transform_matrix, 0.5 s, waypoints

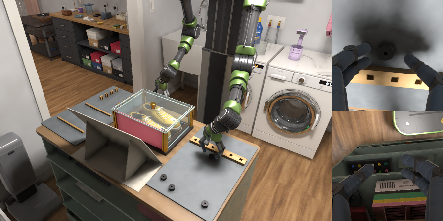R 186 -284 828, 0 0 -100, 0 100 0, 42, tips 0 -30 145, 12 29 147, -12 29 147. L 547 288 902, 0 4 -100, 0 -100 -4, 52, tips 0 35 145, 12 -34 146, -12 -34 146. Base. Camera 1413 647 1748, -68 -49 -55, -59 81 0
right matrix: -1.000 -0.001 0.003 0.186 -0.001 1.000 -0.002 -0.284 -0.003 -0.002 -1.000 0.828; gripper: 0.042; thumb: 0.000 -0.030 0.145; index: 0.012 0.029 0.147; middle: -0.012 0.029 0.147
left matrix: 1.000 0.000 -0.005 0.547 0.000 -0.999 0.035 0.288 -0.005 -0.035 -0.999 0.902; gripper: 0.052; thumb: 0.000 0.035 0.145; index: 0.012 -0.034 0.146; middle: -0.012 -0.034 0.146
base: 0.000 0.000 0.000

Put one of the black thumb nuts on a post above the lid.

right matrix: -1.000 -0.001 0.001 0.186 -0.001 1.000 0.002 -0.284 -0.001 0.002 -1.000 0.828; thumb: 0.000 -0.029 0.146
left matrix: 1.000 0.000 -0.005 0.547 0.000 -0.999 0.035 0.291 -0.005 -0.035 -0.999 0.883; gripper: 0.016; thumb: 0.000 0.018 0.145; index: 0.012 -0.018 0.146; middle: -0.012 -0.018 0.146
